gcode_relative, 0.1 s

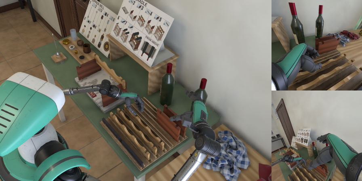R 511 -294 1315, -1 85 -53, 88 26 40, 96, tips 15 -12 123, 21 106 124, 4 106 125, -13 107 122, -28 104 102. L 551 18 965, 1 -64 -76, -99 11 -11, 25, tips 15 -26 124, 21 -67 126, 4 -67 125, -12 -67 122, -28 -69 110. Base. Camera -35 -736 2087, 42 56 -71, 79 -61 0

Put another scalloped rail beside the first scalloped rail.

T2 G91 G1 X-0.1 Y-1.7 Z-5.7
